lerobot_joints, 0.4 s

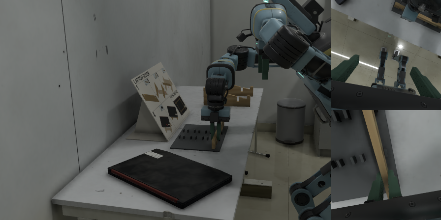R joints 127 -3 -104 75 -83 77 -4, 508 79 38, 1 0 -100, -99 15 -1, 11. L joints 154 39 -79 123 128 -101 90, 338 141 311, 0 0 -100, 0 -100 0, 110. Torso joints 313. Base. Camera 517 1606 609, 12 -95 -28, -99 -11 -4
{"right_j1.pos": 126.8, "right_j2.pos": -2.8, "right_j3.pos": -103.9, "right_j4.pos": 75.4, "right_j5.pos": -83.1, "right_j6.pos": 77.3, "right_j7.pos": -4.4, "right_grip.pos": 10, "left_j1.pos": 154.4, "left_j2.pos": 39.3, "left_j3.pos": -79.2, "left_j4.pos": 123.1, "left_j5.pos": 127.6, "left_j6.pos": -100.6, "left_j7.pos": 89.9, "left_grip.pos": 100, "t1.pos": 313.1, "forward.pos": 0.0, "left.pos": 0.0, "turn_left.pos": 0.0}

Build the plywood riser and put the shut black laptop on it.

{"right_j1.pos": 132.9, "right_j2.pos": 6.2, "right_j3.pos": -102.3, "right_j4.pos": 86.9, "right_j5.pos": -79.9, "right_j6.pos": 79.5, "right_j7.pos": -2.7, "right_grip.pos": 0, "left_j1.pos": 154.5, "left_j2.pos": 39.2, "left_j3.pos": -79.2, "left_j4.pos": 123.0, "left_j5.pos": 127.6, "left_j6.pos": -100.7, "left_j7.pos": 89.9, "left_grip.pos": 100, "t1.pos": 312.6, "forward.pos": 0.1, "left.pos": 0.0, "turn_left.pos": 0.0}
